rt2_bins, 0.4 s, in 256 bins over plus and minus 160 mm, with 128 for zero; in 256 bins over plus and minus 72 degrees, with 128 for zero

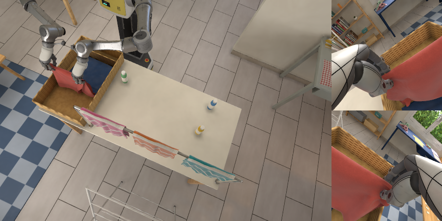R 725 -112 1029, 4 0 -100, 100 0 4, 3, tips 17 44 133, 26 63 135, 7 63 136, -11 59 132. L 726 88 1029, 4 0 -100, -100 0 -4, 4, tips 18 -44 132, 25 -64 135, 6 -65 135, -11 -61 132. Base. Camera 1139 740 2218, -35 -5 -93, -39 91 10

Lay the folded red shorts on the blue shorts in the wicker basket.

0 105 128 104 128 128 128 255 128 128 128 128 128 128 128 128 128 128 128 128 105 128 103 128 128 128 255 128 128 128 128 128 128 128 128 128 128 128 128 128 128 128
